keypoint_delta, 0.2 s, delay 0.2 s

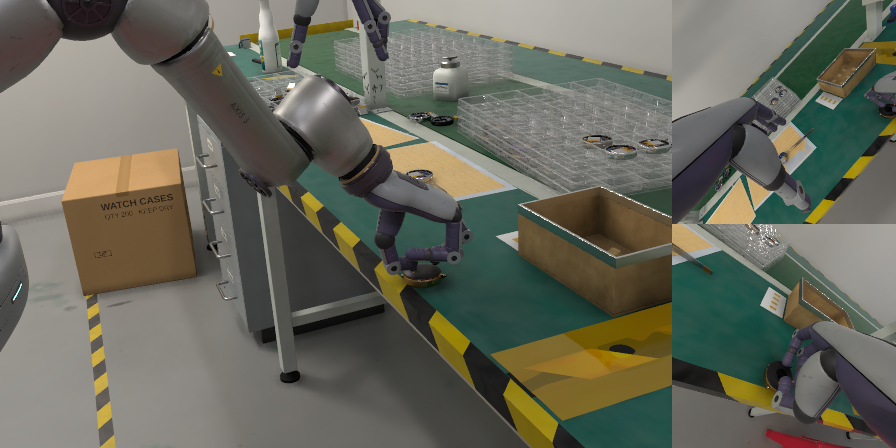R 72 429 877, 0 100 0, 99 0 14, 0, tips 17 35 113, 25 67 114, 6 36 98, -11 31 88. L -15 196 1131, 0 100 0, -100 0 -6, 106, tips 17 12 136, 28 -115 137, 6 -116 138, -18 -116 134. Camera 1190, -3 37 93, 100 9 0

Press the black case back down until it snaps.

R500506500504500501495500499t500500500i500500500m500500500r500500500 L500500500
